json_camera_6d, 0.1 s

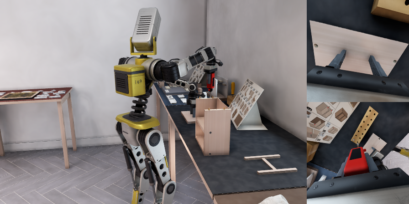R 407 -145 1932, 4 96 26, -63 22 -74, 42. L 291 90 2007, 4 97 25, 8 25 -97, 70. Base. Camera 1432, -3 -97 -25
{"right": {"position": [0.407, -0.145, 1.932], "rotation": [0.772, 0.138, -0.621, -0.635, 0.225, -0.739], "gripper": 0.042}, "left": {"position": [0.291, 0.090, 2.007], "rotation": [0.996, -0.056, 0.063, 0.075, 0.250, -0.965], "gripper": 0.070}, "base": [0.000, 0.000, 0.000]}

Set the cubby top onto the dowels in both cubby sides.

{"right": {"position": [0.409, -0.145, 1.933], "rotation": [0.772, 0.138, -0.621, -0.635, 0.222, -0.740], "gripper": 0.032}, "left": {"position": [0.278, 0.105, 2.007], "rotation": [0.996, -0.054, 0.066, 0.077, 0.254, -0.964], "gripper": 0.070}, "base": [0.000, 0.000, -0.001]}
